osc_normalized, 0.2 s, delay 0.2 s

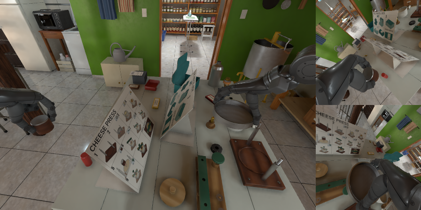R 420 -299 348, -1 0 -100, 85 52 0, 96, tips 15 -23 117, 21 117 118, 4 116 119, -12 111 120, -29 108 100. L 416 301 359, 0 0 -100, -87 50 0, 37, tips 15 -21 125, 24 -73 125, 6 -73 125, -10 -43 56, -22 -42 51. Base. Camera 79 -10 665, 78 -8 -62, -10 -99 0

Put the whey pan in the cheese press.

[0.003, -0.004, -0.002, 0.000, 0.000, 0.000, -1.00, 0.000, 0.000, 0.000, 0.000, 0.000, 0.000, 0.000, 0.000, 0.000, 0.000, 0.000, 0.000, 0.000, 0.000, 0.000, 0.003, -0.004, 0.000, 0.000, 0.000, 0.000, 0.54, 0.000, 0.000, 0.000, 0.000, 0.000, 0.000, 0.000, 0.000, 0.000, 0.000, 0.000, 0.000, 0.000, 0.000, 0.000, 0.050, -0.235, 0.062]
